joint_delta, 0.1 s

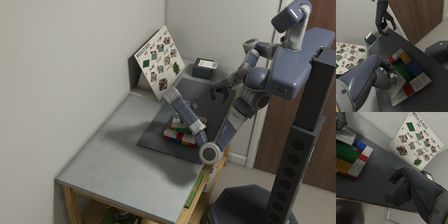R joints 26 67 -104 127 27 -100 99, 350 -45 110, 0 1 -100, 100 0 0, 40, tips 15 20 124, 24 75 126, 6 74 125, -10 40 66, -21 39 60. L joints 62 42 -60 100 77 -103 -61, 404 213 118, 0 0 -100, -9 100 0, 6, tips 16 -37 123, 24 -56 125, 6 -59 125, -10 -43 56, -22 -42 51. Torso joints 603. Base. Camera -300 1441 1269, 43 -66 -62, -83 -56 3

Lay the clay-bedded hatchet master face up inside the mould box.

R501499497499498502501501t500500500i500500500m500500500r500500500l501500500 L498528440498543516462494t501485494i498507497m500511494r500500500l501501501 T501
